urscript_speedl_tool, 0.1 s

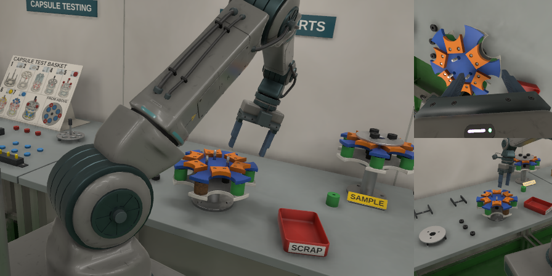R 137 309 919, -26 97 -2, 96 26 12, 82. Base. Camera 476, 3 30 95, 100 -8 0

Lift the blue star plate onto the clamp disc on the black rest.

speedl(in_tool([-0.004, 0.010, 0.010, 0.00, 0.00, 0.00]), a=5)
rq_move(66)
set_base([0.000, 0.000, 0.00])
